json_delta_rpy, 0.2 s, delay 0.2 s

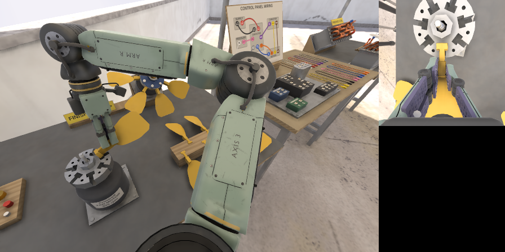R 554 211 225, -18 0 -98, 77 63 -14, 13. Base. Camera 238 -6 558, 72 -5 -69, -7 -100 0

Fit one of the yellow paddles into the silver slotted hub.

{"arm": {"position": {"x": -0.9, "y": 1.0, "z": -1.3}, "grip": 0.06}}
